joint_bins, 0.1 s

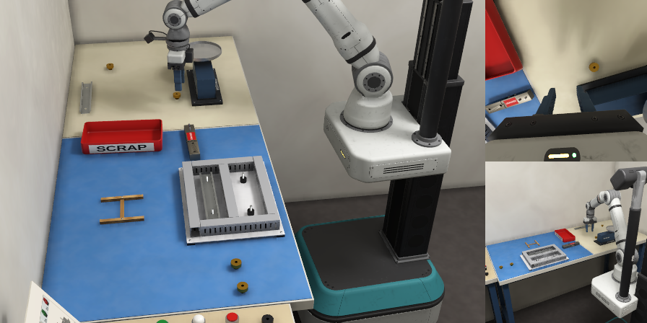R joints 14 32 87 0 61 2, 628 -145 950, 0 0 -100, -29 -96 0, 41. Torso joints 431. Base. Camera 821 1727 1959, -17 -80 -57, -98 20 0

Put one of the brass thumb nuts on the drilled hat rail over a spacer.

134 134 124 127 126 112 95 128 128 128 128
